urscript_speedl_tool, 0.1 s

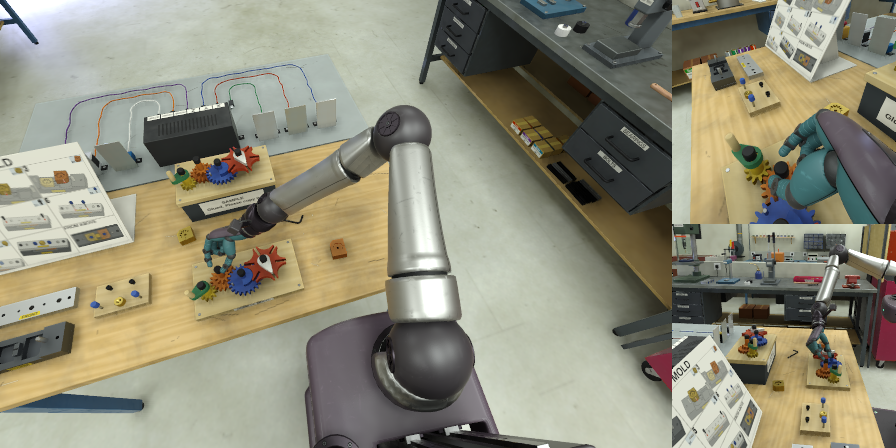R -315 735 333, -28 74 -60, -90 0 43, 14, tips 14 26 124, 15 67 125, 7 44 66, -9 40 58, -22 40 53. Base. Camera 837, 0 85 53, 100 0 0

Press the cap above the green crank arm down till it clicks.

speedl(in_tool([-0.014, -0.134, -0.045, 0.00, 0.00, 0.00]), a=5)
rq_move(211)
set_thumb([0.000, 0.000, 0.000])
set_index([0.000, 0.000, 0.000])
set_middle([0.000, 0.000, 0.000])
set_ring([0.000, 0.000, 0.000])
set_little([0.002, 0.007, 0.024])
set_base([0.000, 0.000, 0.00])
